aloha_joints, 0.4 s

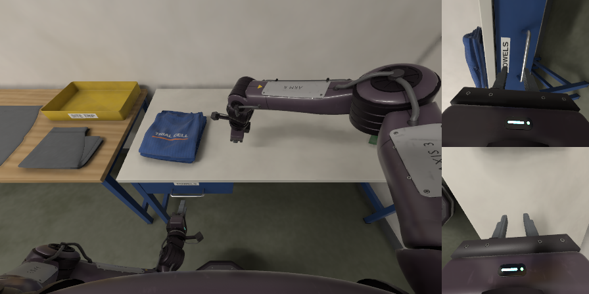R joints 100 13 -118 74 -59 -3 70, 633 -65 952, 36 -1 -93, 93 -12 36, 34. L joints 20 34 -109 82 79 -31 -39, 406 165 741, 94 0 -33, -33 0 -94, 34. Torso joints 771. Base. Head 0 50. Camera 132 1 1478, 64 0 -77, 0 -100 0
[0.357, 0.597, -1.904, 1.428, 1.385, -0.534, -0.684, 0.31, 1.750, 0.223, -2.051, 1.292, -1.033, -0.048, 1.223, 0.31, 0.771, 0.000, 0.000, 0.000, -0.001, 0.871]

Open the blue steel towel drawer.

[0.267, 0.440, -1.764, 1.062, 1.291, -0.383, -0.520, 0.31, 1.750, 0.223, -2.051, 1.293, -1.033, -0.049, 1.224, 0.31, 0.771, 0.000, 0.000, 0.000, -0.001, 0.871]
